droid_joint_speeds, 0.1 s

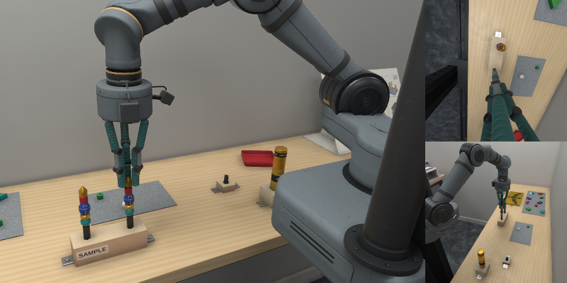R joints 17 -85 42 76 -20 73 -93, 371 366 1025, -1 0 -100, 63 78 0, 15. Torso joints 833. Camera -275 536 1393, 80 -45 -39, -47 -88 6

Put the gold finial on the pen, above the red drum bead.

[0.15, -0.18, -0.01, 0.02, 0.00, -0.12, 1.92, 0.91, 0.000]
